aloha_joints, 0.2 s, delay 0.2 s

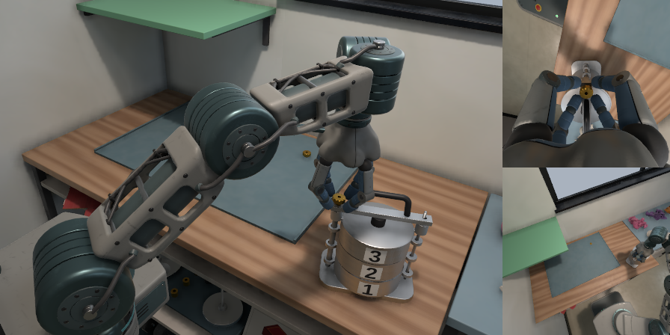R joints 121 -90 43 47 -63 90 57, 397 -316 192, 0 0 -100, 91 -42 0, 32, tips 0 -25 157, 26 0 158, 0 25 157, -26 0 157. Torso joints 584. Base. Camera -223 -524 667, 70 46 -55, 56 -83 2
[2.110, -1.573, 0.753, 0.818, -1.100, 1.569, 0.992, 0.20, 0.000, -0.025, 0.157, 0.026, 0.000, 0.158, 0.000, 0.025, 0.157, -0.026, 0.000, 0.157, 0.584, 0.000, 0.000, 0.000]

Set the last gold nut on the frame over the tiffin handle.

[2.004, -1.472, 0.643, 0.927, -1.054, 1.569, 0.952, 0.21, 0.000, -0.026, 0.157, 0.027, 0.000, 0.158, 0.000, 0.026, 0.157, -0.026, 0.000, 0.157, 0.584, 0.000, 0.000, 0.000]
